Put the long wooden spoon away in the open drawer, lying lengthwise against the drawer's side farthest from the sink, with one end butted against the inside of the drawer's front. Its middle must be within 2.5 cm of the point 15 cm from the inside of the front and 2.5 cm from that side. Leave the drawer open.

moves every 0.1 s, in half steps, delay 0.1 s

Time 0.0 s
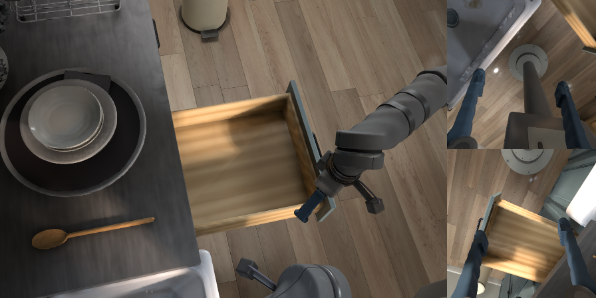C565 R572748333500600500431500428124e639695381 L541725269500600500569500573124e485693217

hold
R489502498500506500500
R471508499498512499495
R439516496495528497500
R406522494492544494487
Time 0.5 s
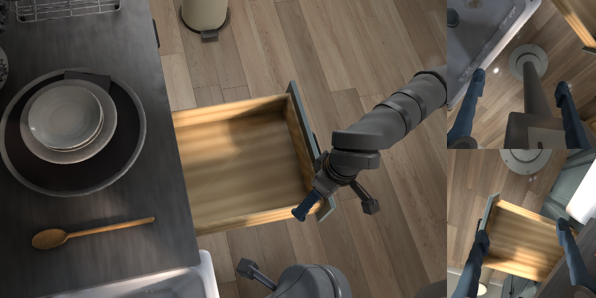C565 R569749333500600499428500431119e638696381 L541725269500600500569500573124e485693217

R378528491490562492500
R364532490488572493485
R359534489486580495500
R357534489485584497484
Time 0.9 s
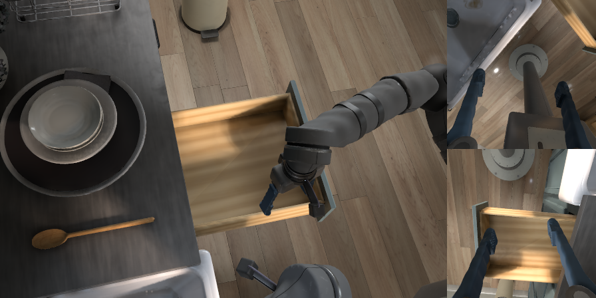C565 R550753332504600492409501459091e623699377 L541725269500600500569500573124e485693217

R359534489484588500500e410560460
R360534491484590502485e418564458
R362532490483590504500
R362532490483590506486
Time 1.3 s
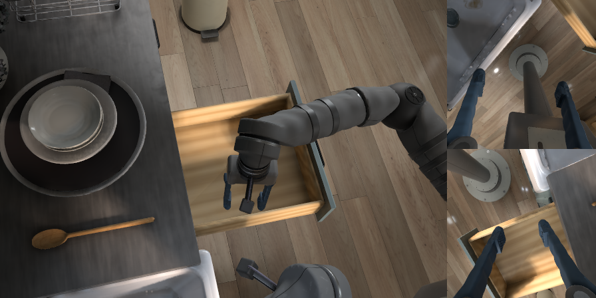C565 R527758330500598482400501507060e607708370 L541725269500600500569500573124e485693217

R362532492483590508500
R360532493484590510488
R358534493487588514500
R358538493487588515500
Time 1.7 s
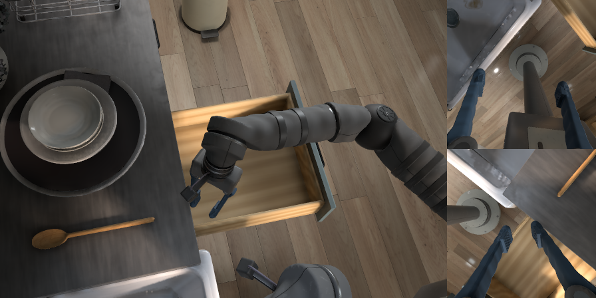C565 R505764329486596476416501554034e595716362 L541725269500600500569500573124e485693217

R360542493489584515500e443556434
R367548493492580516500
R377554495494572516500
R390560496496564515500
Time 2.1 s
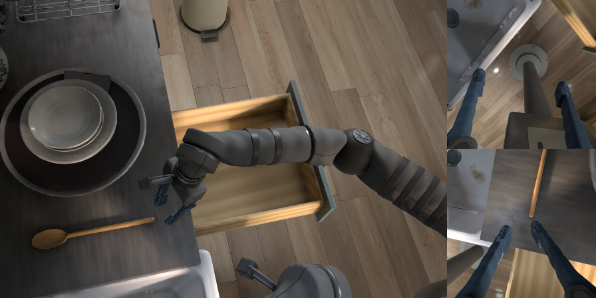C565 R483771328470593481449501586034e585724351 L541725269500600500569500573124e485693217

R413554497497550513500
R437546497498536511500
R461530499500522508500
R480516501501512506500
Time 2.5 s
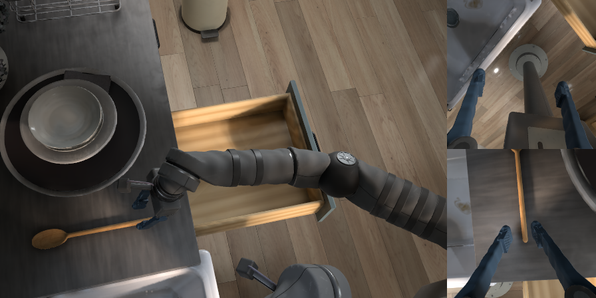C565 R469780327461591488474501596034e578729339 L541725269500600500569500573124e485693217

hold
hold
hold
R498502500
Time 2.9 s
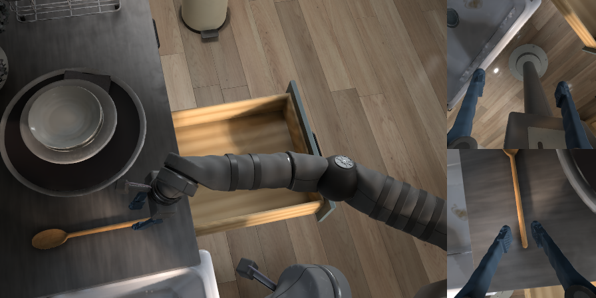C565 R467781327459591490477500597034e577731338 L541725269500600500569500573124e485693217

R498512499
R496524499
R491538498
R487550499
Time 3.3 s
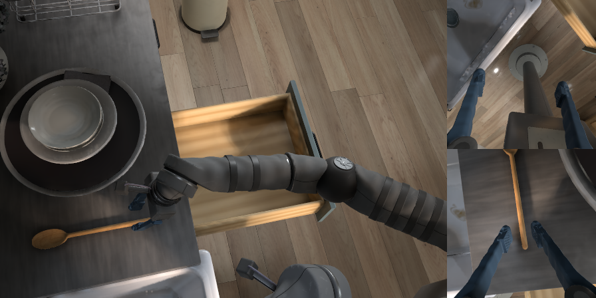C565 R467783327459591490477500597034e577732337 L541725269500600500569500573124e485693217

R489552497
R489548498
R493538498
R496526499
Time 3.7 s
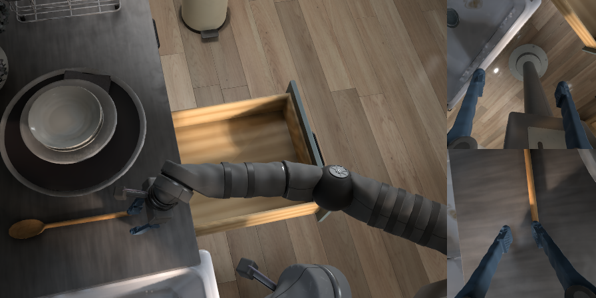C565 R465791327459591490477500597034e576734334 L541725269500600500569500573124e485693217

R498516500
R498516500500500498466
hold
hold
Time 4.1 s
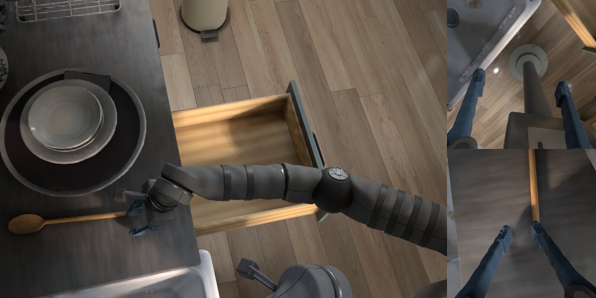C565 R465792326458590491477499597034e575735333 L541725269500600500569500573124e485693217

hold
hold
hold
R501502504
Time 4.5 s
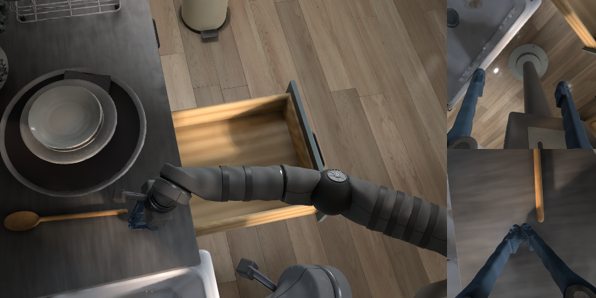C565 R465793326459591490477500597000e575735331 L541725269500600500569500573124e485693217

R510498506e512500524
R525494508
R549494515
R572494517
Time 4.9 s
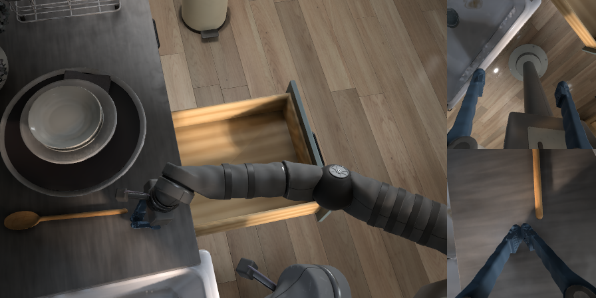C565 R467793327459591491477500597000e576735334 L541725269500600500569500573124e485693217

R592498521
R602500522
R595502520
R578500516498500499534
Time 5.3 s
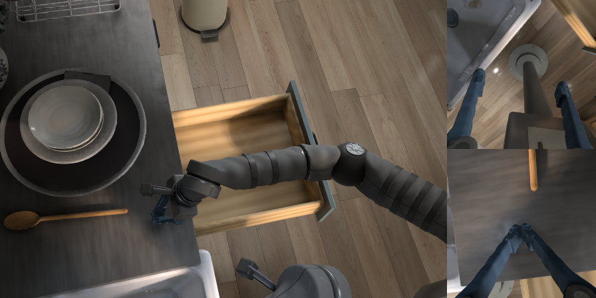C565 R481793330458590491478499597000e588740350 L541725269500600500569500573124e485693217

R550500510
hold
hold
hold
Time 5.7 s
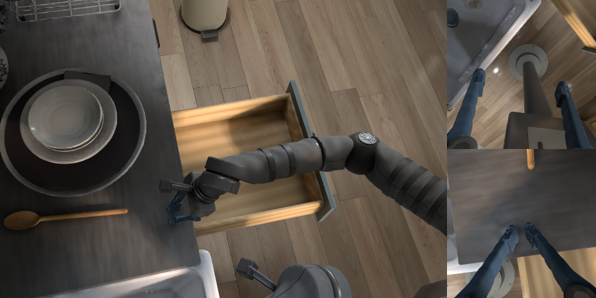C565 R489793332458590491478500597025e597742358 L541725269500600500569500573124e485693217

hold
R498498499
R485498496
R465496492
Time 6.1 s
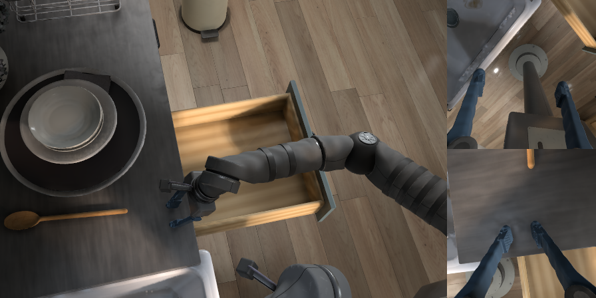C565 R489792332459591490478500597034e597742358 L541725269500600500569500573124e485693217

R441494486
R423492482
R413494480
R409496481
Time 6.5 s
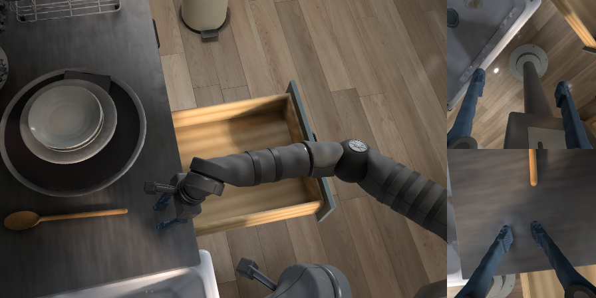C565 R479792330459591490477501597034e590740352 L541725269500600500569500573124e485693217

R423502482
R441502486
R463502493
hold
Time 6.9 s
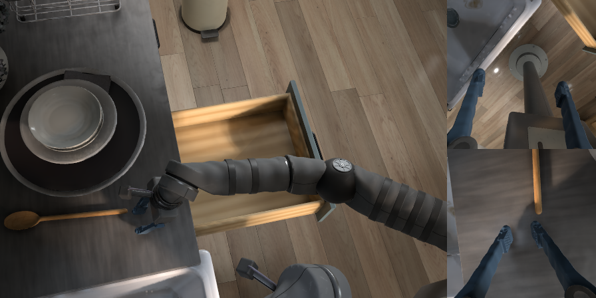C565 R467792327460591490477501597034e578735338 L541725269500600500569500573124e485693217

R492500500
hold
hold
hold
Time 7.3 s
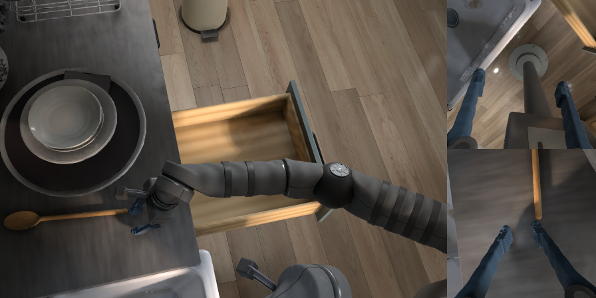C565 R466792327459591490477500597034e576734335 L541725269500600500569500573124e485693217

R489490507500502508500
R475478514496506519500
R451464526493512537500e525536527
R433460537491516549500
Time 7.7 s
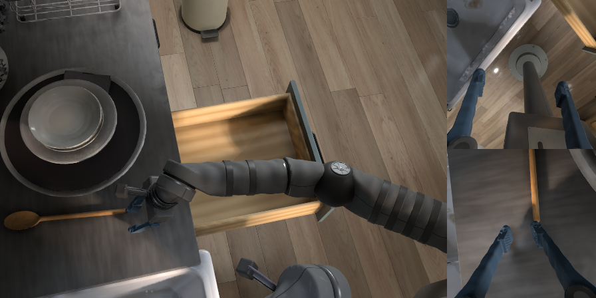C565 R463790328453588490479500598034e577734336 L541725269500600500569500573124e485693217

R432482533492514545500
R440508525494510534500
R458532512
R472538505
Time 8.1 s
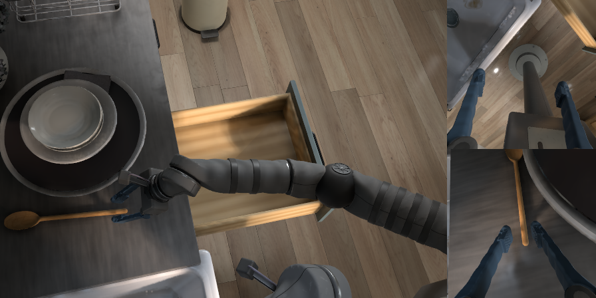C565 R453788333435575491486500599034e579741337 L541725269500600500569500573124e485693217

R485532499
R492524500
hold
R496510499500500500490
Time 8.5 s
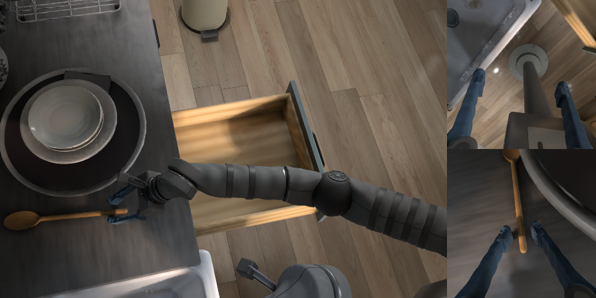C565 R451792333432573491487500599034e578743333 L541725269500600500569500573124e485693217

R496510499500500500490
R496510501500500500490
R498508500500500500471
R498508499
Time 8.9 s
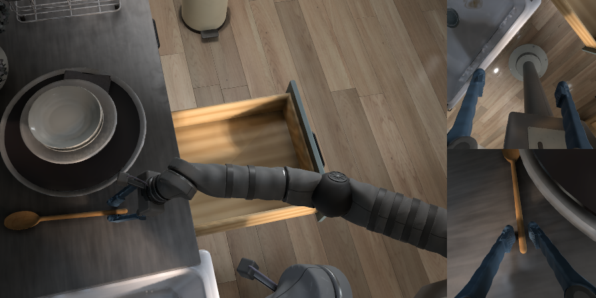C565 R451792333432573491487500599024e578743333 L541725269500600500569500573124e485693217

hold
hold
hold
R500506502
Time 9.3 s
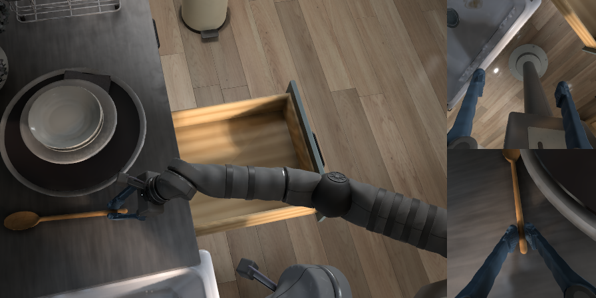C565 R450792333432573491487500599010e578743332 L541725269500600500569500573124e485693217

R509502502
R519498504
R543498506
R562496510500500500500
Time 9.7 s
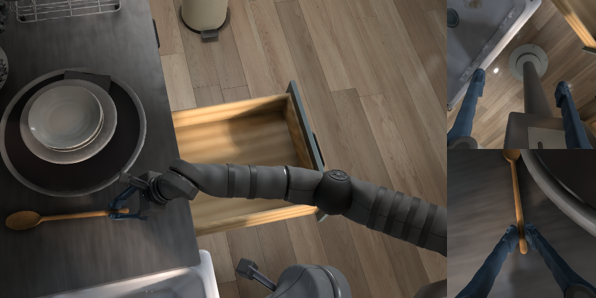C565 R452792333432573491487500599010e579744334 L541725269500600500569500573124e485693217

R577496510
R585498510
R591500509
R593500510e582536565
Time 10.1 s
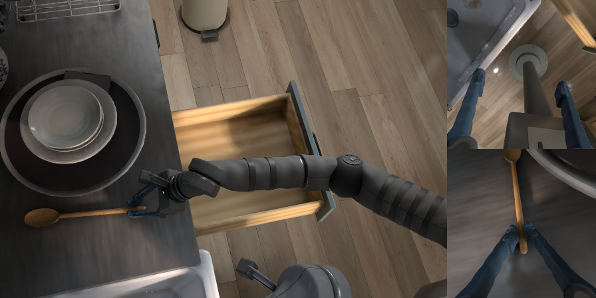C565 R464792335432573492487500599010e590750346 L541725269500600500569500573124e485693217

R595500512
R597500511
R600500513
R600500513
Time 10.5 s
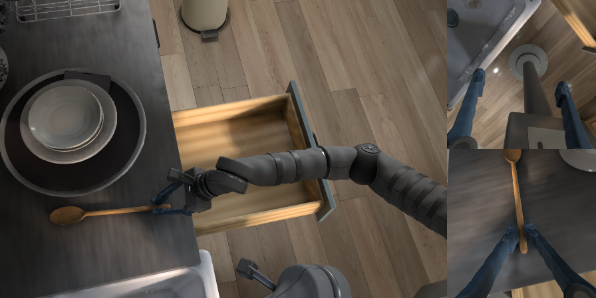C565 R479792337432573491487500599010e603755357 L541725269500600500569500573124e485693217

R587502512
R570500510500500498523
R545500506
hold
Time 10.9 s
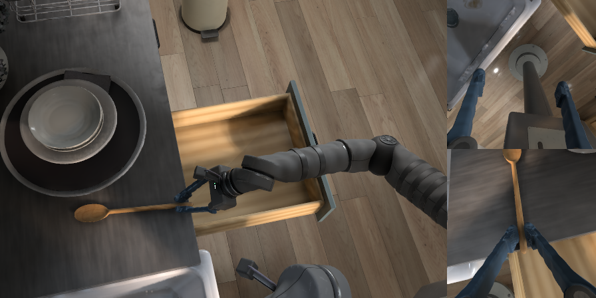C565 R493792339432573492487500599011e616758364 L541725269500600500569500573124e485693217

hold
R498500499
R483498496501498494500
R461496493501498487500
